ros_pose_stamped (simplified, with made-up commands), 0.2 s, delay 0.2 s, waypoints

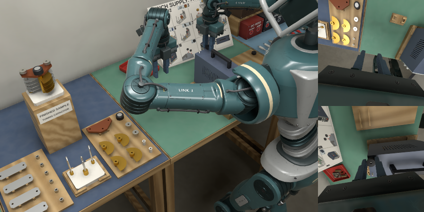R 488 -24 192, 2 0 -100, -99 -12 -2, 23. L 373 298 271, 0 0 -100, 0 -100 0, 34. Base. Camera -458 839 1001, 63 -40 -67, -57 -82 -4
right_pose: {position: {x: 0.4883, y: -0.0240, z: 0.1921}, orientation: {x: -0.750, y: 0.662, z: -0.005, w: 0.007}}
right_gripper: {position: 0.0230}
left_pose: {position: {x: 0.3729, y: 0.2984, z: 0.2710}, orientation: {x: -1.000, y: -0.002, z: -0.001, w: 0.000}}
left_gripper: {position: 0.0338}
base: {forward: 0.0000, left: 0.0000, turn_left: 0.000}

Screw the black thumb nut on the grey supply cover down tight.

right_pose: {position: {x: 0.4883, y: -0.0240, z: 0.1922}, orientation: {x: -0.394, y: 0.919, z: -0.007, w: 0.004}}
right_gripper: {position: 0.0183}
left_pose: {position: {x: 0.3726, y: 0.2991, z: 0.2707}, orientation: {x: -1.000, y: -0.002, z: 0.001, w: -0.003}}
base: {forward: -0.0007, left: 0.0000, turn_left: 0.000}
